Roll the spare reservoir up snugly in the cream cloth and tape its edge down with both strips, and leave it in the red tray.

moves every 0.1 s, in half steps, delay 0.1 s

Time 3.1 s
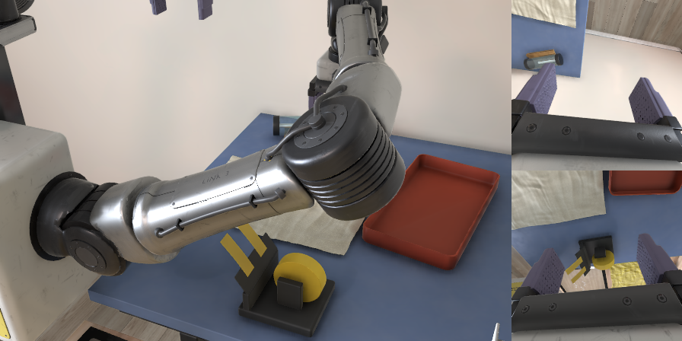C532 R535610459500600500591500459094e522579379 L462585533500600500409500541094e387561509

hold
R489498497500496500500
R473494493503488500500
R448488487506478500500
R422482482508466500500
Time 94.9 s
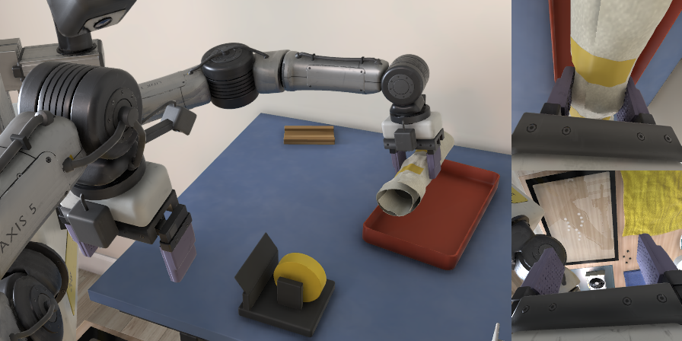C532 R469597364508598519592500461094e433578284 L576648478521597486582475448052e488610504

L528534497500502497500
L511530500
hold
L501500501
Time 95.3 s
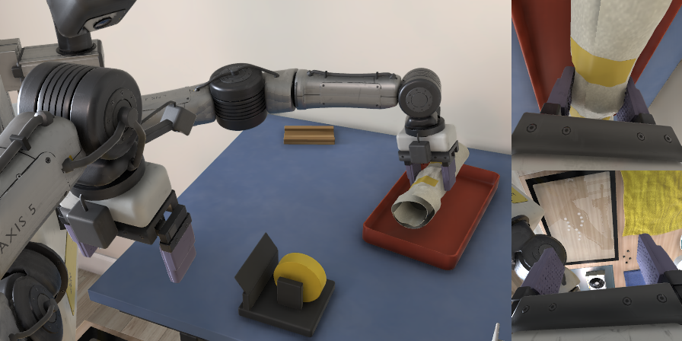C532 R469597364508598519592500461094e433578284 L580653477522597486581474447052e490614498

hold
hold
L500508500
L500524500
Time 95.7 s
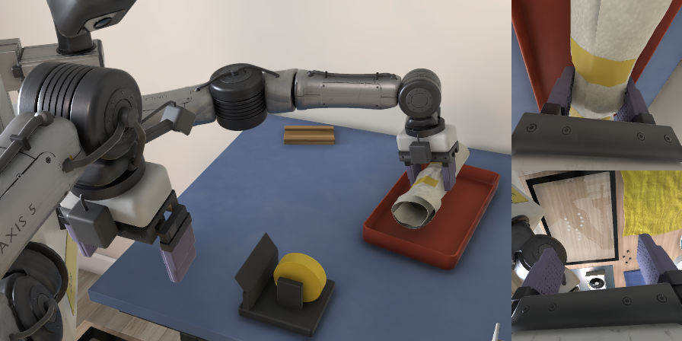C532 R469597364508598519592500461094e433578284 L580653477522597486581474447052e490614498

L499534501
L499534501e499512510
L500530500e497506506
L500526500500500500518
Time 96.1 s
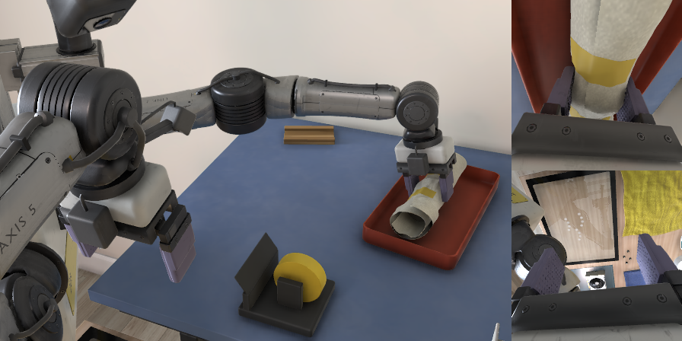C532 R469597364508598519592500461094e433578284 L580661477522597486581474447052e490617500

L501518499
L500510500
hold
hold
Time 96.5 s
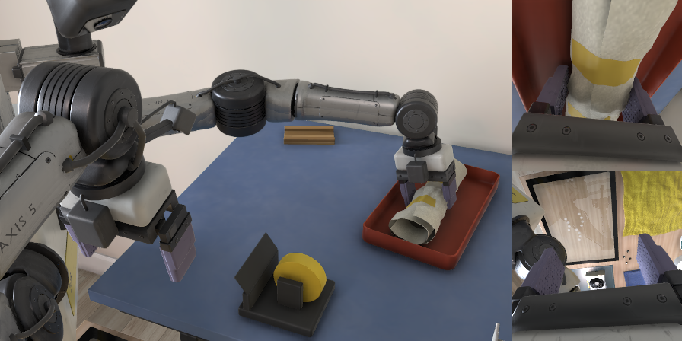C532 R469597364508598519592500461094e433578284 L580663477522597486581474447070e490618500

L500500500
hold
hold
hold
hold
